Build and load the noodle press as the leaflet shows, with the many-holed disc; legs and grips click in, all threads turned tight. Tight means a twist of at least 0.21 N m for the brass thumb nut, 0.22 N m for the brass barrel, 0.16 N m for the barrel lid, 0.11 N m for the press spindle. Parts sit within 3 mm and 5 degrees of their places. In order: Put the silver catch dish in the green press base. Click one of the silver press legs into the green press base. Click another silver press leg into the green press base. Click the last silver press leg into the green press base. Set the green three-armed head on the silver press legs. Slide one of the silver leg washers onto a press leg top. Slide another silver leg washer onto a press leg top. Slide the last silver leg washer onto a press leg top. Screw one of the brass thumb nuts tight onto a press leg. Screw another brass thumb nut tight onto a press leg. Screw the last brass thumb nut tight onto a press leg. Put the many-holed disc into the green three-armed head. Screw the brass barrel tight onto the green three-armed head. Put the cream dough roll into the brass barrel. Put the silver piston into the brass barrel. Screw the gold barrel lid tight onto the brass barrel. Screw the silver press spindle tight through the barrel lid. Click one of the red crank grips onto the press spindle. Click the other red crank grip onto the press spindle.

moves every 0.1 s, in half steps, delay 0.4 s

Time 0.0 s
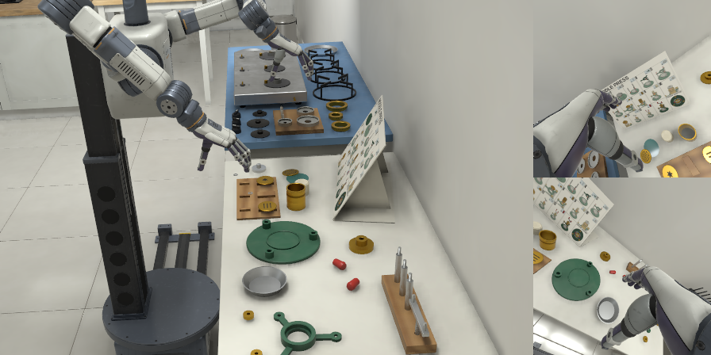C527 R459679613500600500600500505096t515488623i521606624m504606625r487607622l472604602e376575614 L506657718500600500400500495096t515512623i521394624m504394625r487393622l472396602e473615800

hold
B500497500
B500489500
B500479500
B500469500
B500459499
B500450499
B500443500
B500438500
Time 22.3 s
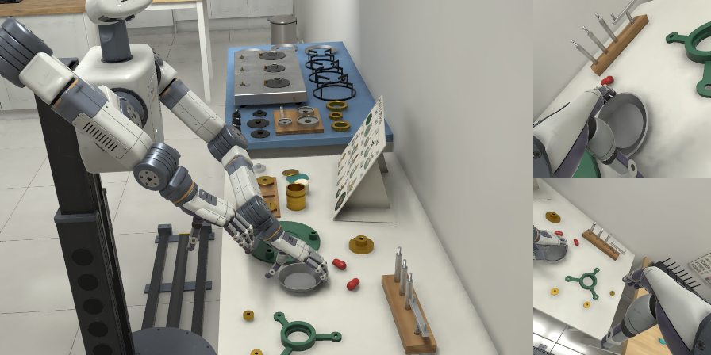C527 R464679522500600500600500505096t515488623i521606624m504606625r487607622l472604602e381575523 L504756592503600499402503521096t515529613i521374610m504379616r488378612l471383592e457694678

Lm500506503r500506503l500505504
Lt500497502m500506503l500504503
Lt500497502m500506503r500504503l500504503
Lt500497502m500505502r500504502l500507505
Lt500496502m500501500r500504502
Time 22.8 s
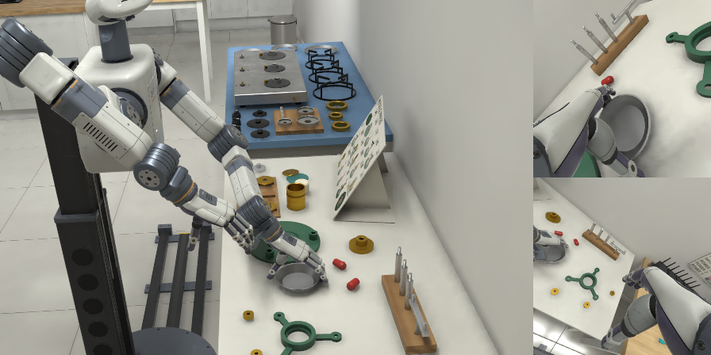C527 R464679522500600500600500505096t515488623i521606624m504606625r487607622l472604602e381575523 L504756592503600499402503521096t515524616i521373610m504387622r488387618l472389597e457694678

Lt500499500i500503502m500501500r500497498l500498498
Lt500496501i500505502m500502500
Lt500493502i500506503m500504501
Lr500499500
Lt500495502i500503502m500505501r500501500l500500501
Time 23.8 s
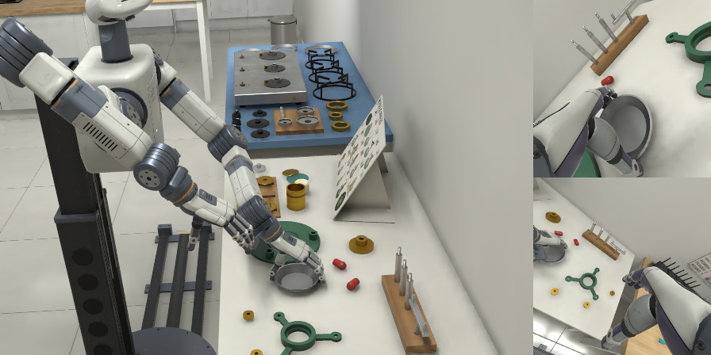C527 R464679522500600500600500505096t515488623i521606624m504606625r487607622l472604602e381575523 L504756592503600499402503521096t515517620i521380614m504392624r488389619l472392599e457694678

L492442541498512500500e523484565
L486448577498518500500e519486603
L481456607498526502500e512484634
L477468624500532502500e500474653
L476478634500534502500e487464660
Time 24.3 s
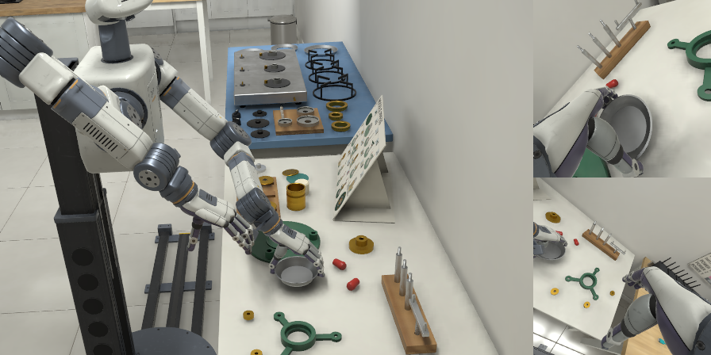C527 R464679522500600500600500505096t515488623i521606624m504606625r487607622l472604602e381575523 L504750594504600499403504524096t515515620i521381615m504392625r488390619l472393601e459693680

L474490630498532502500e474458652
L478510610498526502500t498498500r500499500
L483530587500520502500
L489546551500512502500
L496550520500506502500
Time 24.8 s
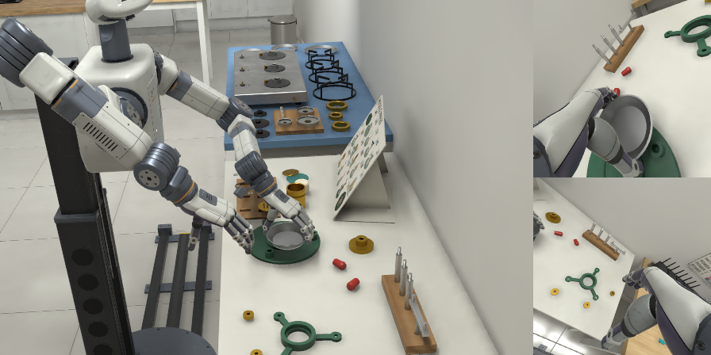C527 R464679522500600500600500505096t515488623i521606624m504606625r487607622l472604602e381575523 L498741625503600497412504548096t515515620i521381615m504392625r488391620l472393601e460687716

L500532504
L500510500
hold
hold
L502500502
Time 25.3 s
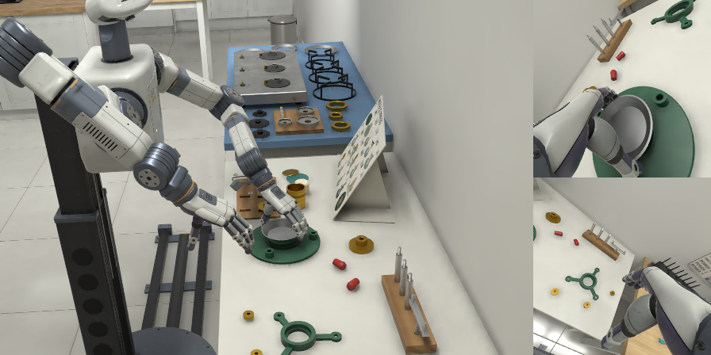C527 R464679522500600500600500505096t515488623i521606624m504606625r487607622l472604602e381575523 L495750640502600496419504559096t515516619i521382615m504392625r488390620l472393601e452684735

L506502505
L505504507
L502504504t499498501m500508502r500501500
L500506502
L500506500
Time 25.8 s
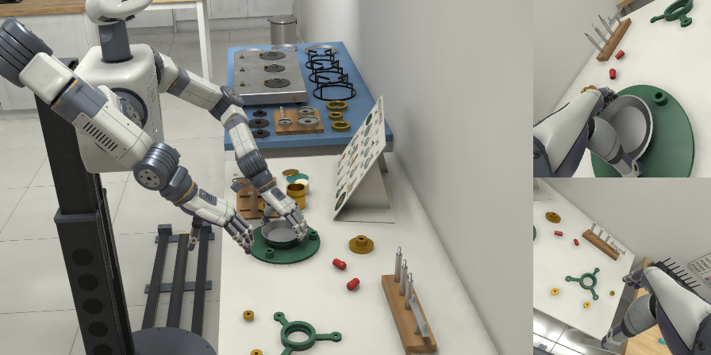C527 R464679522500600500600500505096t515488623i521606624m504606625r487607622l472604602e381575523 L495750640501600496419504559096t515516619i521382615m504392625r488390620l472393601e452684735

L500506498
L500506498
L500508500
L500508500
L500506500
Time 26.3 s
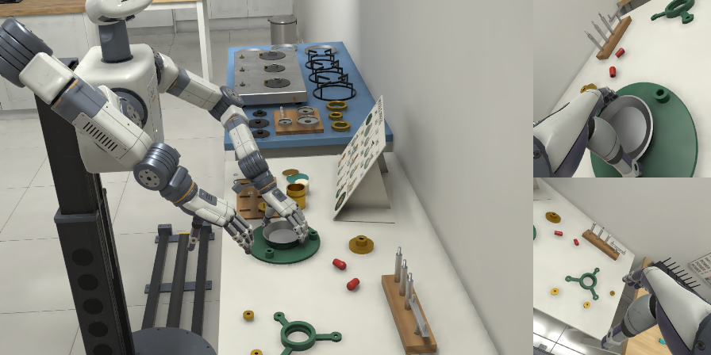C527 R464679522500600500600500505096t515488623i521606624m504606625r487607622l472604602e381575523 L496752641501600496419503559096t515516620i521382615m504392625r488391620l472393601e451684735

hold
hold
L500500500
hold
hold
hold
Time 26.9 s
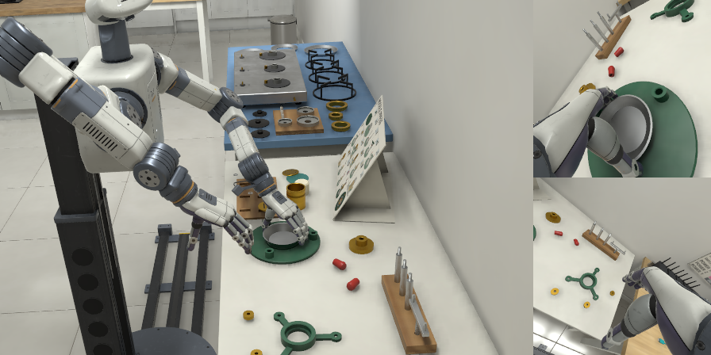C527 R464679522500600500600500505096t515488623i521606624m504606625r487607622l472604602e381575523 L496753641502600496419504559096t515516620i521382615m503392625r488391620l472393601e451685735

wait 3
Ri501500500r500492501l500499501
Ri502500500m501500500r500462496l502480507
Rm502500500r502437471l505448499
Ri502500500m502500500r502445450l507437472
Rr502472451l505457452
Rr501495472
Rl500500483
Rr500501497l501500498
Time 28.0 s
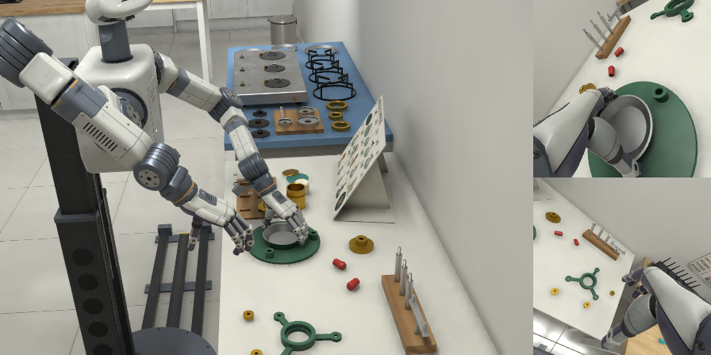C527 R464679522500600500600500505096t515488623i522605624m504606625r487582621l473593607e381575523 L496753641502600496419504559096t515516620i521382615m503392625r488391620l472393601e451685735

Rr500500498l501500498 Lt500499500m501504501
Rl500501497 L500500502500502500500t499500500m500500501
Rl500501497 Lt499502499i500498498m500498499r500498499l500498498
L500500500t499504498i500495496m500496497r500495497l500496497
Lt500509496i500492494m500490492r500488492l500490492
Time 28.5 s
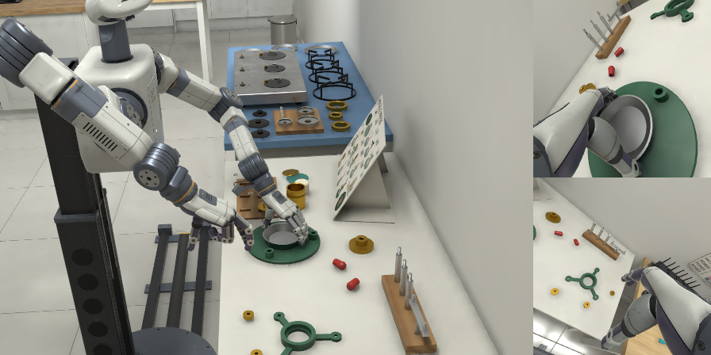C527 R464679522500600500600500505096t515488623i524605624m506606625r490540567l479538563e381575523 L496753641502600496419504559096t515516620i521382615m503392625r488391620l472393601e451685735

L500498500t502510495i500495497m500490491r500491494
L500494500t500507496i500500501m500490492r500492495
L500492500i500504504m500495496l500495495
L500482500t500501499m500497499l500497497
L500466500i500502502
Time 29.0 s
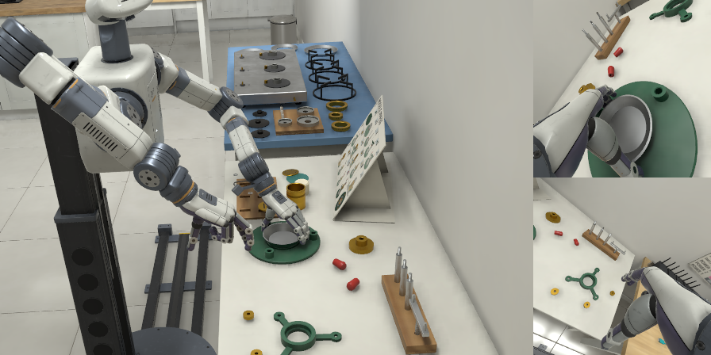C527 R464679522500600500600500505096t515488623i524605624m506606625r490540566l479539560e381575523 L496753641502600496420504560096t514523617i521376610m504385620r488383615l472388597e451685735

L499448506500496500500
L498434516500490500500
L497432544500478502500
L496442580502464502500e472472555
L493456610502450502500e455472564
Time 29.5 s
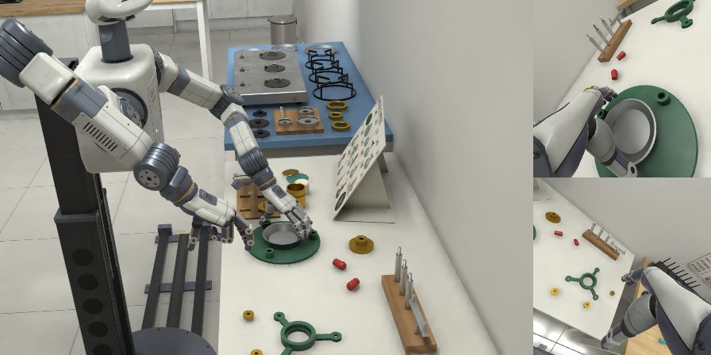C527 R464679522500600500600500505096t515488623i524605624m506606625r490540566l479539560e381575523 L496749641502600496420504560096t515528614i521378614m504377615r488378612l472382591e452683736

L491464622502440502500e445476563
L491470628502434502500e444478556
L491472626502430502500e449476549
L491472628504426502500e453474543
L491474628504426502500e458472538
